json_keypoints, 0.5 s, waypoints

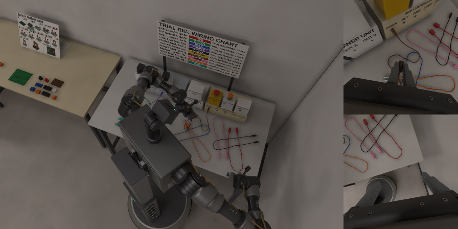R 391 -342 209, 33 16 -93, 42 -91 0, 110. L 501 180 136, 48 -15 -86, -29 -96 0, 12. Base. Camera -194 -463 1874, 29 38 -88, 79 -62 -1
{"right": {"points": [350.7, -361.1, 320.1, 363.3, -283.2, 208.8, 418.2, -401.1, 208.4]}, "left": {"points": [443.6, 198.2, 240.0, 496.6, 165.0, 136.4, 505.8, 195.4, 136.2]}, "base": [0.0, 0.0, 0.000]}

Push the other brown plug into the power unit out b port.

{"right": {"points": [350.6, -361.2, 320.1, 363.3, -283.3, 208.8, 418.2, -401.2, 208.4]}, "left": {"points": [492.4, 203.8, 203.9, 552.7, 212.7, 100.1, 546.4, 231.7, 100.0]}, "base": [-0.1, 0.0, 0.000]}
